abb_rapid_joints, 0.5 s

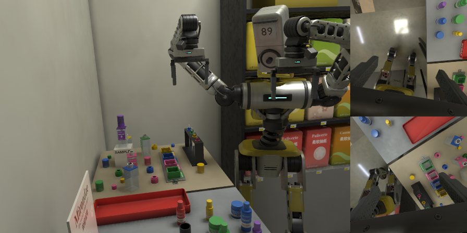R joints 7 134 21 96 -41 107 -161, 303 -354 1278, 0 0 -100, 0 -100 0, 110. L joints 138 5 -106 70 138 -98 61, 403 -11 1237, 0 0 -100, 0 -100 0, 110. Torso joints 422. Base. Camera 1291 -240 1395, -95 -17 -24, -17 98 -5
T_ROB_R: MoveAbsJ [7.0,134.2,20.6,95.8,-40.7,107.0,-160.7], vmax, fine, tool0;
T_ROB_R: g_MoveTo 110.0;
T_ROB_L: MoveAbsJ [137.6,5.3,-106.2,70.2,137.8,-97.8,61.2], vmax, fine, tool0;
T_ROB_L: g_MoveTo 110.0;
Set_torso [421.6];
Set_base [0.0,0.0,0.0];

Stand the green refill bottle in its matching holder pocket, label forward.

T_ROB_R: MoveAbsJ [6.8,134.4,20.7,95.8,-40.6,106.9,-160.6], vmax, fine, tool0;
T_ROB_L: MoveAbsJ [137.7,5.5,-106.2,70.3,137.8,-97.7,61.2], vmax, fine, tool0;
Set_base [0.0,0.0,-14.2];
